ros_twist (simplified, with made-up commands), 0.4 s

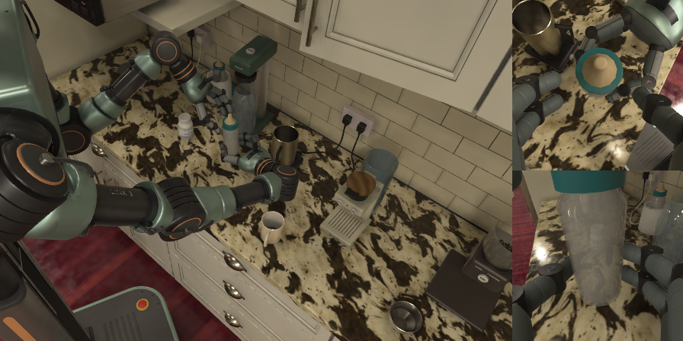R 521 115 1005, -17 96 -24, 99 17 0, 37, tips 0 -27 145, 12 27 147, -12 26 146. L 499 139 1085, 45 -38 -81, -64 -77 0, 64, tips 0 41 146, 12 -40 146, -12 -40 147. Camera 184 -630 1830, 32 57 -75, 90 -44 5

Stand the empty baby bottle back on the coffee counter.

right_twist: {linear: {x: 0.000, y: -0.001, z: 0.000}, angular: {x: 0.00, y: 0.00, z: 0.00}}
right_gripper: {position: 0.022}
right_thumb: {thumb_x: 0.000, thumb_y: 0.000, thumb_z: 0.000}
right_index: {index_x: 0.000, index_y: 0.000, index_z: 0.000}
right_middle: {middle_x: 0.000, middle_y: 0.000, middle_z: 0.000}
left_twist: {linear: {x: 0.038, y: -0.030, z: -0.067}, angular: {x: 0.00, y: 0.00, z: 0.00}}
left_gripper: {position: 0.050}
left_thumb: {thumb_x: 0.000, thumb_y: -0.014, thumb_z: 0.000}
left_index: {index_x: 0.000, index_y: 0.013, index_z: 0.000}
left_middle: {middle_x: 0.000, middle_y: 0.013, middle_z: 0.000}
